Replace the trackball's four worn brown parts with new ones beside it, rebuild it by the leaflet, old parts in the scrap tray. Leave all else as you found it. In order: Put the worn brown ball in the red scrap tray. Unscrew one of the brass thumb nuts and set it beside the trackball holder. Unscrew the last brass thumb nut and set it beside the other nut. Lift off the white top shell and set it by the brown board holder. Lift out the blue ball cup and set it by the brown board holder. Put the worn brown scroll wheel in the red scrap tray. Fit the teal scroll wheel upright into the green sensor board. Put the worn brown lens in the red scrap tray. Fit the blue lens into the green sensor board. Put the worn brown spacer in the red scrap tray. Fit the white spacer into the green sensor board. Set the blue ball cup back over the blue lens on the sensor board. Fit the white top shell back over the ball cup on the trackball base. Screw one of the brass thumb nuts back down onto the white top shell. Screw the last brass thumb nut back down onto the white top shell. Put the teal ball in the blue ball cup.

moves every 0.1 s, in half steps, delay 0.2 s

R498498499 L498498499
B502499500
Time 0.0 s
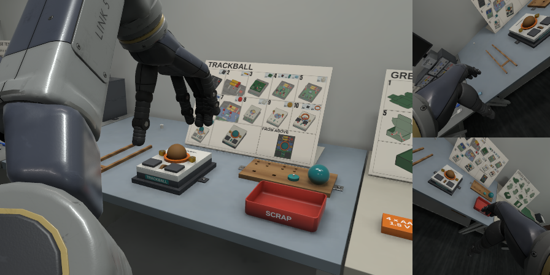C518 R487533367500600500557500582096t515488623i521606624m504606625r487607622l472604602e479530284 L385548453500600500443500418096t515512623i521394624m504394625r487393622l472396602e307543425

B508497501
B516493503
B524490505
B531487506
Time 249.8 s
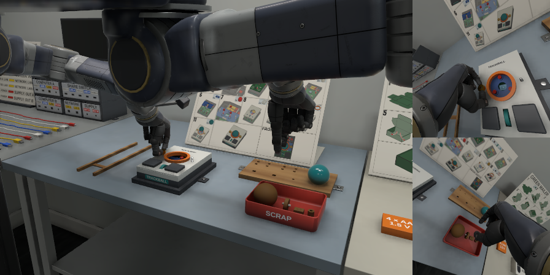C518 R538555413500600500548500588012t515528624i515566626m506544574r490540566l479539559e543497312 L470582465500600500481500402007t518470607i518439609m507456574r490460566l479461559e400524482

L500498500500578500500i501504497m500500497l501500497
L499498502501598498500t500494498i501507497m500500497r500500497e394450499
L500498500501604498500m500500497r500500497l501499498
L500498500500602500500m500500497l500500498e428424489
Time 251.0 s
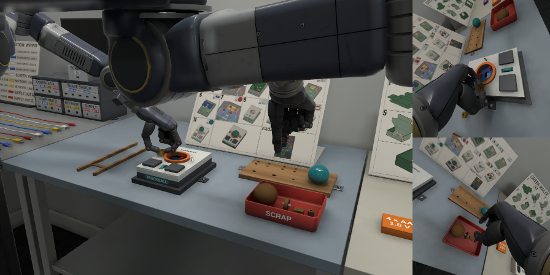C518 R539555413500600500548500588012t515528624i515566626m506544574r490540566l479539559e543496312 L471582465499600500400499504005t518468606i518440608m507456564r490459557l479459552e379492480

L501498498500550500500e486578506
L501498498500550500500r499499499
L501498496500566500500e521560506
L501498496500588500500
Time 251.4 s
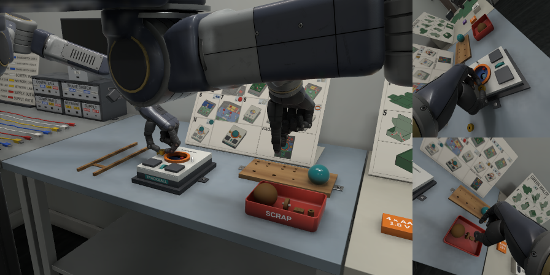C518 R538555413500600500548500588012t515528624i515566626m506544574r490540566l479539559e543497312 L471582465500600500407500538005t518468607i518440608m507455563r490458557l478458551e375504481

L499498496500602500500e576544510
L499500496500610500500e600520509
L499500496500612500500
L498498493502612501500e612498496
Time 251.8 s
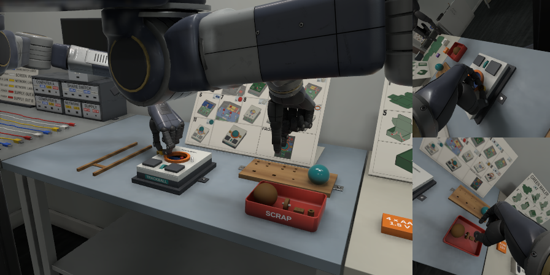C518 R538555413500600500548500588012t515528624i515566626m506544574r490540566l479539559e543496312 L471582465500600500450500587005t518468607i518440608m507455563r490458556l478458551e384516483

L497498495502612501500
L497498497502612501500e606486482
L497498497501584502500
L499498498501540502500e531518488
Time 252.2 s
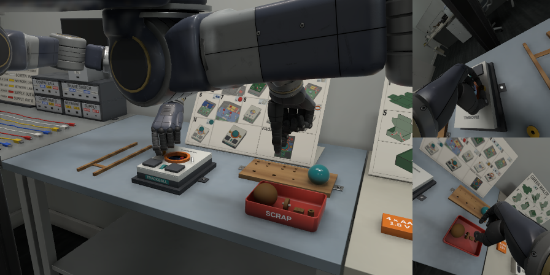C518 R538555413500600500548500588012t515528624i515566626m506544574r490540566l479539559e543496312 L471582464501600499531500595005t518468607i518440608m507455563r490458556l478458551e407516482

Le504542493
Le500546494
L496500499504504501500t499496498i501506497e500534494
L496498499504522501500t500499499i501502499e514508494
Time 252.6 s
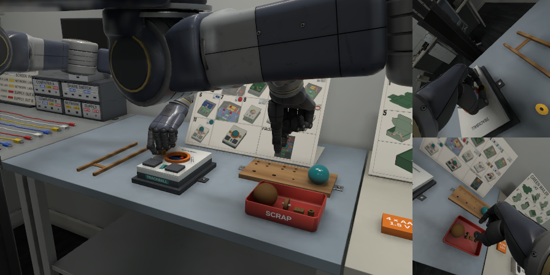C518 R538555413500600500548500588012t515528624i515566626m506544574r490540566l479539559e543496312 L471582464501600499556501583005t519468607i518440608m507455563r490458556l478458551e415519480

L496498499502536501500t500501500i500499500
L498498499500508500500t500502500i499498500
L498496499500464500500t500504501i499497500
L498496501500424500500t500504501i500497499e444514512
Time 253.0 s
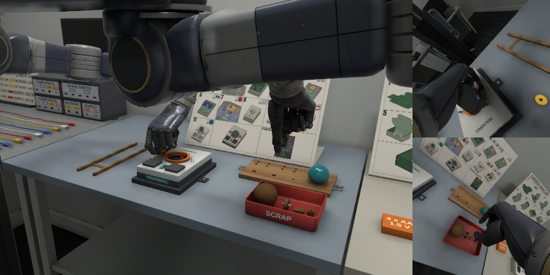C518 R539556413500600500548500588012t515528624i515566626m506544574r490540566l479539559e543496312 L471582464500600500566500575007t519469607i518438609m507455563r490458556l478458551e417523478

L497496503500400500500t500502500i500496500m500501502r500501501l500501501
L499496504500390500500t499500499m500501506r500503503l500502504e405522511
L499496502500388500500i500499500m500502507r500502506l500501503
L498498501500388500500m500501507l501502503e391526494
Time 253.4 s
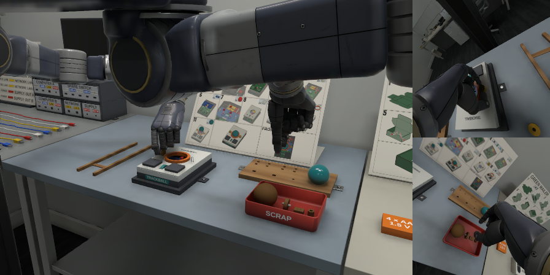C518 R538555413500600500548500588012t515528624i515566626m506544574r490540566l479539559e543496312 L472581464500600501505499600012t519472607i518434608m507456565r490459557l478459553e402527481

L498498501499388498500m499500506l501501504
L495498503501390498500r500500502l501501504e397512482
L495500503501392498500r500500502
L496500501501400498500r500500502e429488485
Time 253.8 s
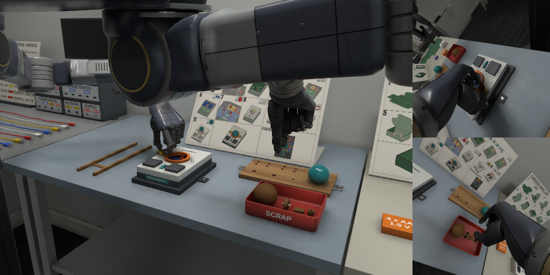C518 R538555413500600500548500588012t515528624i515566626m506544574r490540566l479539559e543496312 L471581465499600500429499570011t518472606i518434608m506457573r490460563l479461557e379531479

L497500497501412498500r500500502l500500501e452492488
L497500497500416500500r500500502e471534479
L497500497498414499500e493590460
L498498499501408498500e518622447
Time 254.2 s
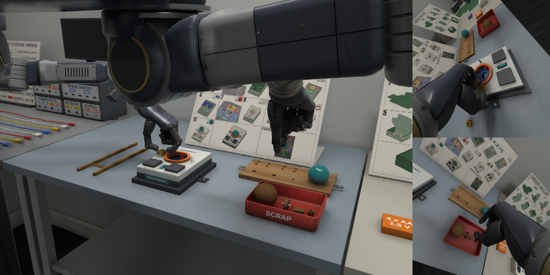C518 R538555413500600500548500588012t515528624i515566626m506544574r490540566l479539559e543496312 L471581465499600500400499509011t518472606i518434608m506457574r490460565l478461559e368533475

L496498501502400501500e545604455
L496500499500396500500t500497500i500503500
L496502499500392500500t500495500i501505500
L496504499501390502500i501505500e608534495
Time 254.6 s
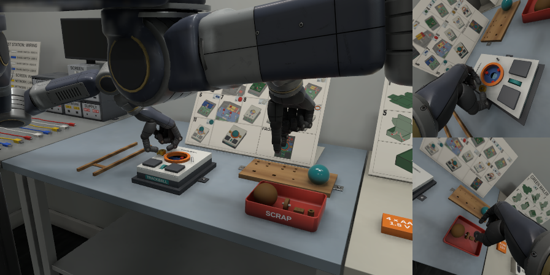C518 R538555413500600500548500588012t515528624i515566626m506544574r490540566l479539559e543496312 L470581465500600500414500448011t518472606i518434608m506457574r490460566l478461559e372551467

L497504497501406502500i501506500
L497504497501432502500t500501500i499501499
L497506497499478504500t501499499i500502498m500500499r500500499l501499499
L496506499499526504500t501498498m501500497r500500497l501499498e474490509
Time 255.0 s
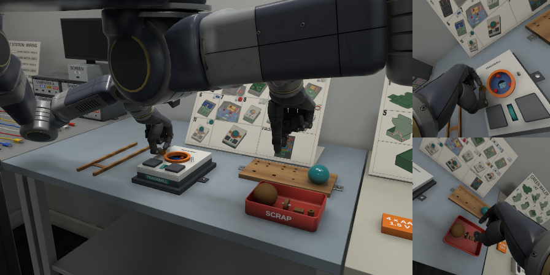C518 R538555413500600500548500588012t515528624i515566626m506544574r490540566l479539559e543496313 L470581465502600500475501403006t517469607i518440609m506457574r490460566l478461559e394560464

L498502501501568502500t501497499i501504499l501500497
L498502499501598502500m500500497r500500497l500500497e400472512
L498502499499610502500m500500497r500500497
L500504500499612502500t499497499i500505498m500500497l500499498e411450513
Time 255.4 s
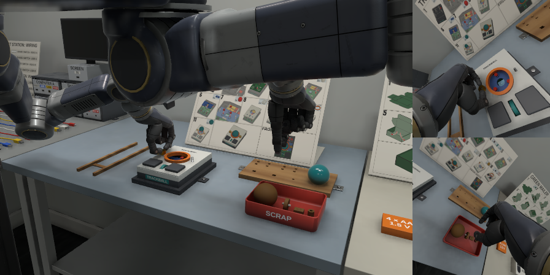C518 R538555413500600500548500588012t515528624i515566626m506544574r490540566l479539559e543496312 L470581465500600500445501416005t518468606i518439608m507457571r490460563l479461557e388558465

L501504498500608500500t499496498i501506497m500500497r500499498l500499498
L498504499498600499500
L500504500498594499500t499495498i501508497m500500497r500499498l501499498
L501502498500596500500
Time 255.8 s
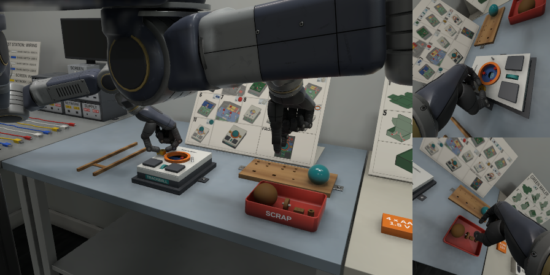C518 R538555413500600500548500588012t515528624i515566626m506544574r490540566l479539559e543496312 L471581465499600500401499490005t518467606i518439608m506456567r490459560l478460554e369545470

L501502498500600500500m500500497r500499497l500499498
L501502498498606499500
L501502498498610499500
L501502496498612499500m500499499r500499499l500500499
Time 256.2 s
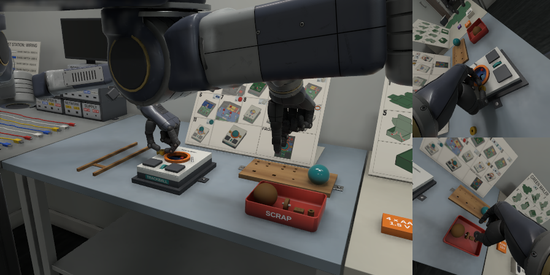C518 R538555413500600500548500588012t515528624i515566626m506544574r490540566l479539559e543496312 L471581465499600501414499551005t518468606i518439608m506456564r490459558l478459552e373540474

L499502496500614500500e604466523
L499502496500614500500
L499502496500614500500e609462506
L497502495498614499500e604444502
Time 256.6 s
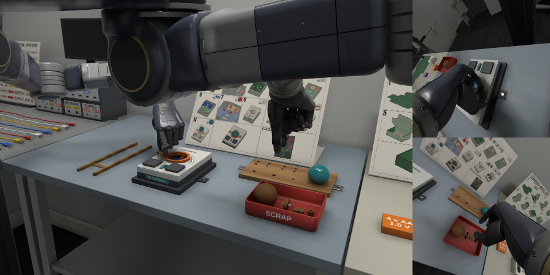C518 R538555413500600500548500588012t515528624i515566626m506544574r490540566l479539559e543496312 L471581465500600501479499598005t518468606i518439608m506456563r490458556l478458551e392535479

L497502495498608501500t499496498i501506497e592422499
L497502495499588502500t500499499i501502499e577426494
L497502495500562500500t500501500i500499500
L497502495498534499500t500503500i500498500e527484494
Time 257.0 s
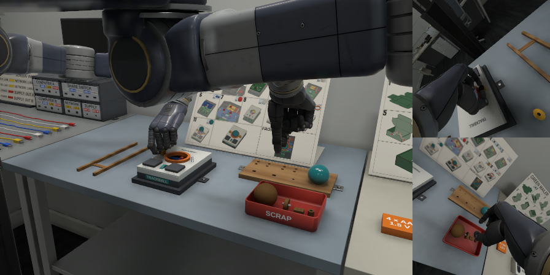C518 R539555413500600500548500588012t515528624i515566626m506544574r490540566l479539559e543496312 L471581464500600501561499579005t519468606i518439608m506456563r490458556l478458551e416519479

Lt499504501i499496500
L499500498t499504501i499496500
Lm500500501
L499498498500494500500t499500500m500501505r500501504l500501501
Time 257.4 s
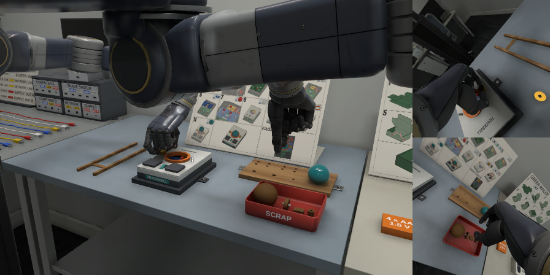C518 R538555413500600500548500588012t515528624i515566626m506544574r490540566l479539559e543496312 L471582464500600500572500570011t518472607i518436608m506456563r490458556l478458551e419517479

L498496499500474500500m500502507l501502505
L498496499500450500500m500501507r500503504l500501504
L498496501500422500500m500500506r500501505l500501503e443514514
L498496501500400500500m500499504r500501505l501502503e418512517
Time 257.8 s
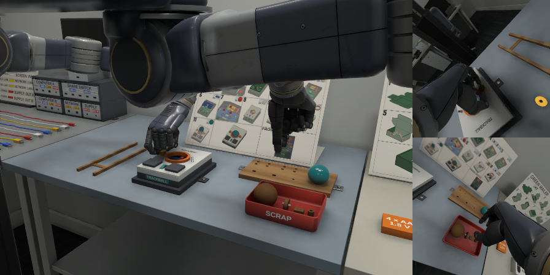C518 R539555413500600500548500588012t515528624i515566626m506544574r490540566l479539559e543496312 L471581464500600500562500579011t517472607i517435608m506457569r490459560l478460554e418518479

L499496504501390498500r500499503l501501503
L499496502499388498500m500500502r500500502e391516507
L498496501499388498500m500500501
L497498503501390498500r500500501l500500501e392502492
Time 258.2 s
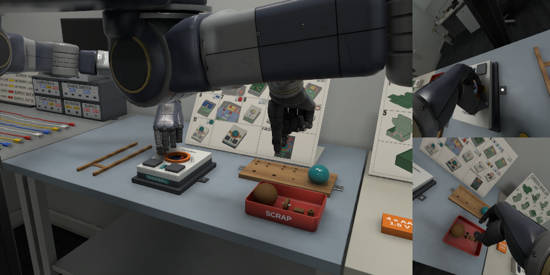C518 R538555413500600500548500588012t515528624i515566626m506544574r490540566l479539559e543496312 L472581464500600501482499598011t517472607i517434608m506457574r490460565l479461558e396522483

L498500501501392498500l500500501
L496498501499396498500l500500501e418466488
L496498501499412498500e450442493
L496500501501430498500
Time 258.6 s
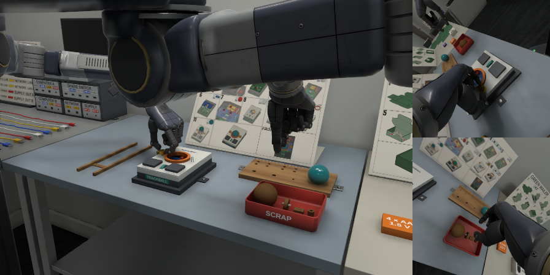C518 R538555413500600500548500588012t515528624i515566626m506544574r490540566l479539559e543497312 L471581465499600500422499562011t517472607i517434608m506457574r490460566l479461559e379522481

L498500499502440501500
L496498499500442500500
Re501502502 L497500497498442499500e496494499
L497500497498442499500e487552496
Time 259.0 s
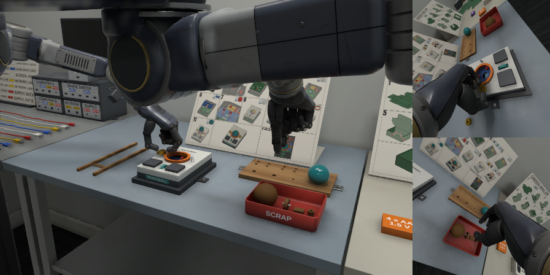C518 R538555413500600500548500588012t515528624i515566626m506544574r490540566l479539559e543496312 L471581465499600501401499514011t517472607i517434608m506457574r490460566l479461559e372509481

L496498499501440498500e492590491
L498500499502430501500e507612490
L498500501502414501500
L498500499502400501500t500495500i501505500
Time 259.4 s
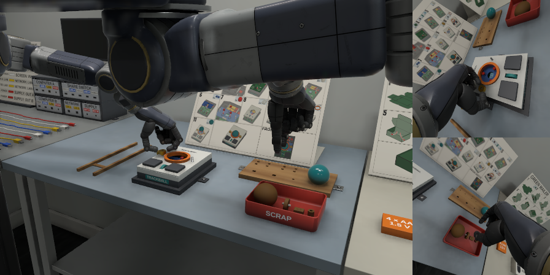C518 R538555413500600500548500588012t515528624i515566626m506544574r490540566l479539559e543496312 L470581465500600499407500463011t517472607i517434608m506457574r490460566l479461559e371523479

L496502499502392501500
L497504497502398501500i500506500e611548498
L497504497501418502500t500499500i500505500
L497504497501454502500t501501499i500502498
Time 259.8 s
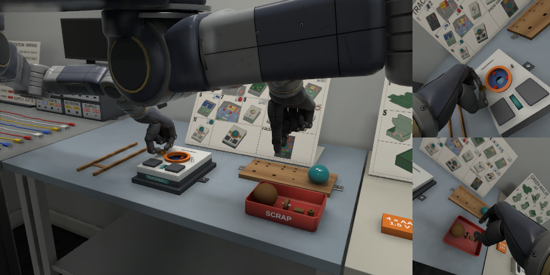C518 R538555413500600500548500588012t515528624i515566626m506544574r490540566l479539559e543496312 L470581465501600500450500413005t517468607i518438608m506457574r490460566l479461559e383535478

L497504497499504502500t502498498i501503497m500500497r500500498l500499498
L498504499499550502500r500500497l501500497e450476508
L498502499499584502500t501496499i501505499m500500497
L500502500499602502500m500500497r500500497l501500498e394448504
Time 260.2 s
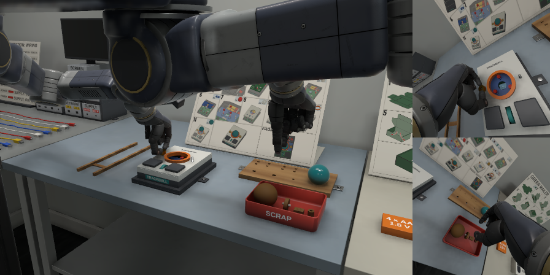C518 R539556413500600500548500588012t515528624i515566626m506544574r490540566l479539559e543496312 L470582465501600500467500406005t518468605i518439607m506457573r490460565l478461558e394539477

L500502500499606502500i501506498m500500497r500500497l500499498
L499504498500600500500t499496498m500500497e431426500
L499504498501586498500t499495498i501507497m500500497r500500497l500499498e459418504
L499502498498572499500
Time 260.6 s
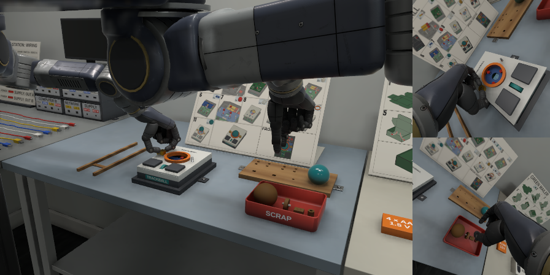C518 R538555413500600500548500588012t515528624i515566626m506544574r490540566l479539559e543496312 L471581465499600500412499452005t518468606i518439608m507457569r490460561l479460555e375529479

L500502500498566499500m500500497r500499497l500499498
L500502500500566500500
L500502500500566500500
L500502500500566500500m500499498r499499498l500499498e520524504
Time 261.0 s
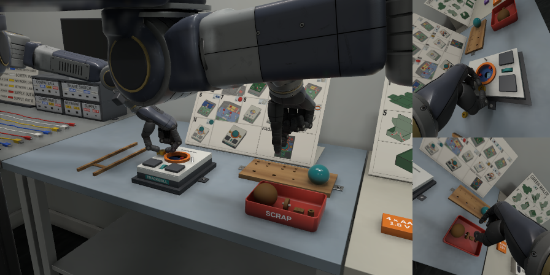C518 R538555413500600500548500588012t515528624i515566626m506544574r490540566l479539559e543496312 L471582465500600500400500505005t518467606i518439608m507456565r490459558l479459553e370514480

L501502498501572498500
L501502498500586500500e550538509
L501502498498598499500i501508496m500499499r500498499
L501502496498606501500e595518512
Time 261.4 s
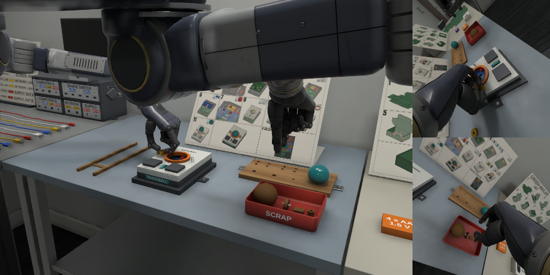C518 R538555413500600500548500588012t515528624i515566626m506544574r490540566l479539559e543496312 L471582465500600501421499561005t518467606i518439608m507456563r490458556l478458551e376520481

L499502496500610500500e610498510
L499502496500614500500
L499502496499614502500e614486495
L497502495499612502500
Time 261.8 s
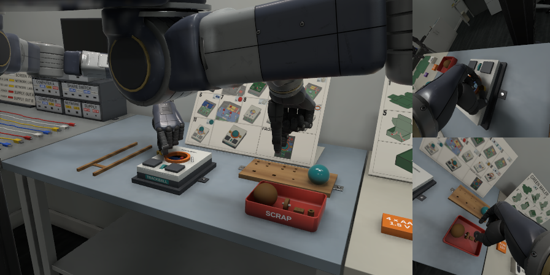C518 R538555413500600500548500588012t515528624i515566626m506544574r490540566l479539559e543496312 L471582465501600501479499598006t518467606i518439608m507455563r490457556l478458551e391522483

L497502495499608502500t499497499i501506497e598482481
L497502495499588502500t500499500i500502500
L497500495500556500500t500501500i500499500
L499500498498508499500t500503500i500497500
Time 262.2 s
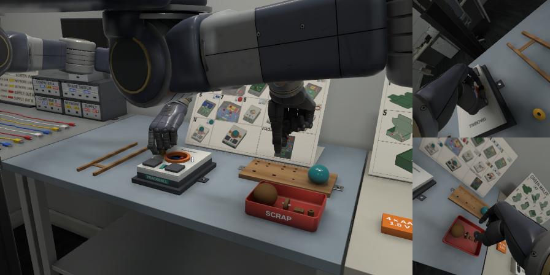C518 R539555413500600500548500588012t515528624i515566626m506544574r490540566l479539559e543496312 L471582464500600501561499579006t518468606i518439608m507455563r490457556l478458551e417518479

L499498498498462501500t499504502i499496500e477504506
L498498499500422500500t499503500
L498496501500400500500i500497500m500501504r500501502l500501501e418514517
L498494501498390499500m500501506r500502506l501502505
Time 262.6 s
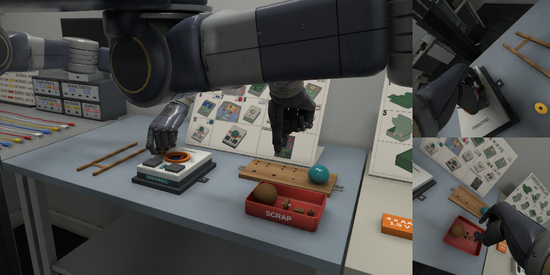C518 R539555413500600500548500588012t515528624i515566626m506544574r490540566l479539559e543496312 L471582464500600501542499591011t518471607i517436608m507455563r490457556l478458551e412519481

L499494502498388499500i500499499r500502504l500502504e391514507
L498498501500388500500m500500506r500503504l501502504
L498498501501390498500m500500505r500502504l500501504e393500493
L498498501501392498500m500501505
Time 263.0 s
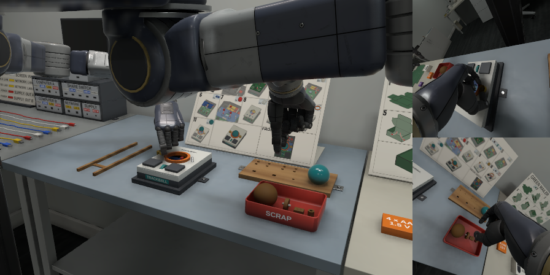C518 R538555413499600500548500588012t515528624i515566626m506544574r490540566l479539559e543496312 L472581465499600500471499596012t518472606i518434608m507456568r490459560l478460555e396521483

L498496501501396498500e420466488
L496498499499414498500r500500502l501500502e450442493
L496498499501432498500
L498500501500440500500r500499501
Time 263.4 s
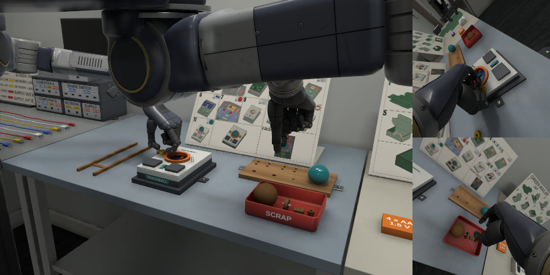C518 R538555413500600500548500588012t515528624i515566626m506544574r490540566l479539559e543496312 L471581465500600500409500542011t518472606i517434607m507457574r490461564l478461559e373514481

L496500499500442500500r500499501
L495500496500444500500e498484499
Re501500504 L497498495501444498500e489544497
L498498499501442498500e487588494
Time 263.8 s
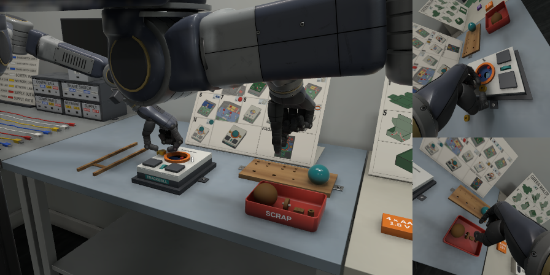C518 R538555413500600500548500588012t515528624i515566626m506544574r490540566l479539559e543496312 L471581465499600500400499499011t518472606i517434607m507457574r490460566l479461560e372505481

L498500501500436500500e503608490
L498502501500418500500
L498502499502402501500t500495500i501505500
L498500499502394501500
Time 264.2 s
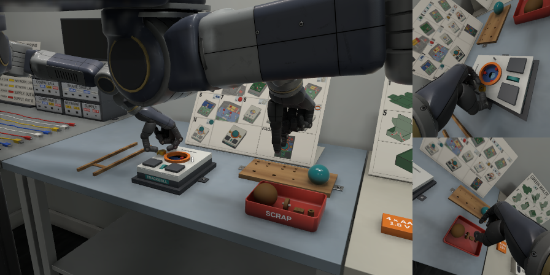C518 R538555413500600500548500588012t515528624i515566626m506544574r490540566l479539559e543496312 L470581465500600499409500459011t518472606i517434607m507457574r490460566l479461560e371520479

L497502497502394501500e613554499
L495502496501414502500t500499500i500505500
L497502497501444502500t501502500i500501500
L496504499501492502500t501500499i500503499m500500499r500500499l500500499
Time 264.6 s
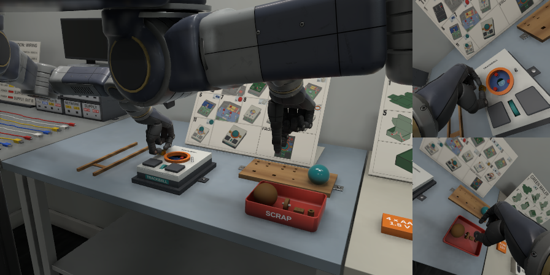C518 R538555413500600500548500588012t515528624i515566626m506544574r490540566l479539559e543496312 L470581465501600500462500407005t517468606i518438608m507457574r490460566l479461560e388535479

L498504499499540502500t501498499m500500497r500500497l500500498e458480508
L498502501499578502500t500496499i500504499l500500497
L498502501499600502500m500500497r500500497e394448506
L498502501500604500500i501505498m500500497r500500497l501500497
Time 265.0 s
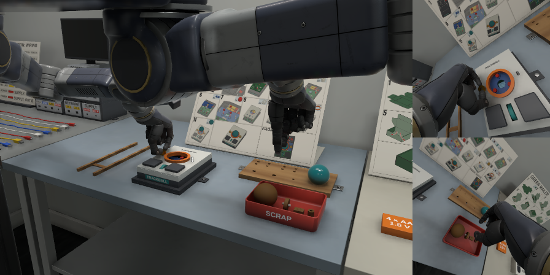C518 R539555413500600500548500588012t515528624i515566626m506544574r490540566l479539559e543496312 L471582465500600500457500410005t518468606i518439608m507457572r490460564l479461558e392537478

L498502499500600500500t499496499m500500497r500500497e421434497
L498502499500588500500i501506497m500500497r500500497l501499498e455416503
L498502499500574500500t499495498i501507497m500500497r500499497l500499498
L498502499498566499500
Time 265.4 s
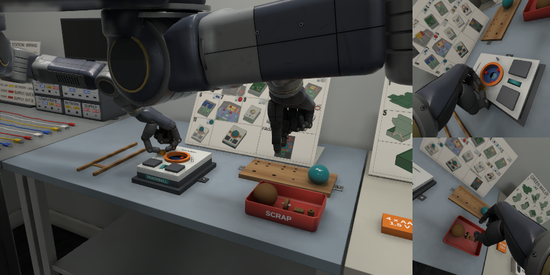C518 R538555413500600500548500588012t515528624i515566626m506544574r490540566l479539559e543496312 L471582465499600500405499470005t518468606i518439608m507457568r490460560l479461555e371519480

L500502500499564498500m500500497r500499498l500500498
L500502500501562498500
L500502500500562500500m500499498r499499498l500499498e511518503
L502502501500566500500
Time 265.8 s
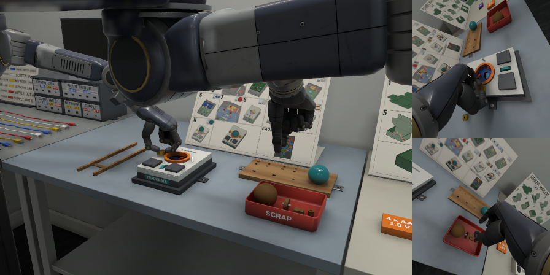C518 R538555413500600500548500588012t515528624i515566626m506544574r490540566l479539559e543496312 L471582465500600500401500512005t518468606i518439608m507457565r491459558l479460553e370512480

L502502501500578500500e536540507
L501502498498592499500m500499499r500499499l500499499
L501502496498604499500e582524512
L501502496498610499500
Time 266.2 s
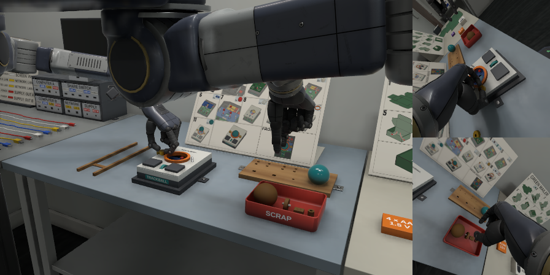C518 R538555413500600500548500588012t515528624i515566626m506544574r490540566l479539559e543496312 L471582465500600501421499561005t519468606i518439608m507456564r490458556l478459551e375518481

L501502496500612500500e611496506
L500502494500612500500
L500502494500614500500e612486490
L500502494499614502500t498496498r500499500
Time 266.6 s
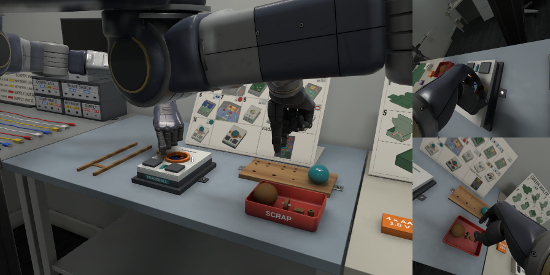C518 R538555413500600500548500588012t515528624i515566626m506544574r490540566l479539559e543496312 L471582465500600501490499599005t519468606i518439608m507455563r490458556l478458551e394521483

L499500496499598502500t499498499i501503498e589480481
L497500495500576500500t500501500i500499500r500501500
L499500496500548500500t500502500i500498500r500501500
Lt500503500i499497500
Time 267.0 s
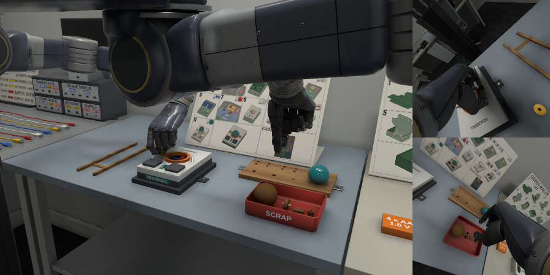C518 R538556413500600500548500588012t515528624i515566626m506544574r490540566l479539559e543496312 L471582464500600501561499579005t519468606i518439608m507455563r490457556l478458551e415518480

Lt500504500i500496500
Lt500502500i500497500m500501502r500500501l500501501
Lt499501500i500498500m500501505r500501502l501503503
L498498499500486500500m500502507r500501506l500501504
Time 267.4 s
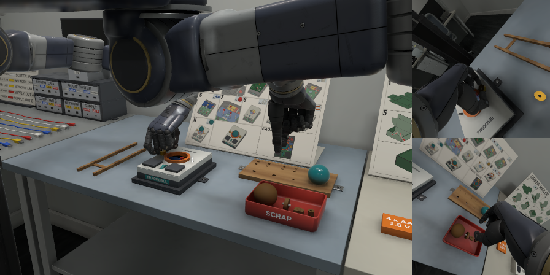C518 R538555413500600500548500588012t515528624i515566626m506544574r490540566l479539559e543496312 L471582464500600500572500570012t519472606i518435608m507455563r490458556l478459551e420517478

L498498499500464500500t499500501m500501507r500501504l500501503
L498498501500434500500m500500506l500500506e452510513
L498496501498408499500r500500502
L498496501499394498500m500499503e405512517
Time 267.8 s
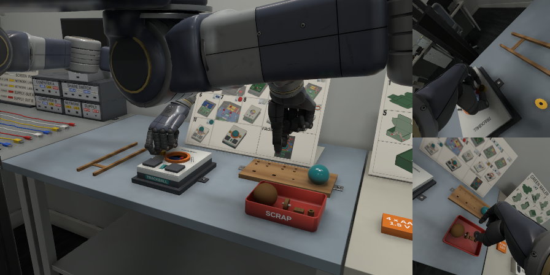C518 R539555413500600500548500588012t515528624i515566626m506544574r490540566l479539559e543496312 L471582464500600501557500582011t518472606i518434608m507457571r490459561l478460555e417518479

L498496501501390498500r500500502
L498496501500388500500r500500502e388510504
L498498501499388498500
L497498503499390498500r500500502e397496490
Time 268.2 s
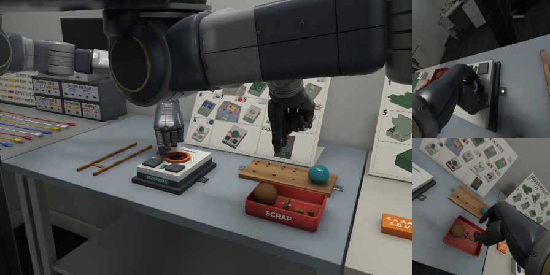C518 R538555413500600500548500588012t515528624i515566626m506544574r490540566l479539559e543496312 L472581464500600501482499598012t518472607i518434608m507456574r490459563l478461559e399520483

L497498503501392498500r500500502
L496498501501406498500e436448491
L496498499501426498500
L498500499500438500500e490432499
